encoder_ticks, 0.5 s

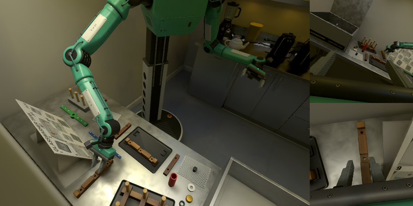R joints 20 51 -49 73 19 -56 -89, 555 -580 81, 32 -45 -83, -82 -57 0, 34. L joints -15 23 24 101 109 -73 114, 467 360 317, 57 -82 -11, -77 -57 29, 110. Torso joints 903. Base. Camera 977 -519 848, -66 33 -68, 39 92 7
2281,2630,1490,2882,2259,1413,1040,34,1882,2307,2320,3194,3285,1214,3347,110,903,0,0,2048

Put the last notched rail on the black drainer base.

2286,2624,1496,2863,2266,1400,1050,34,1882,2307,2320,3194,3285,1214,3347,110,903,0,0,2048
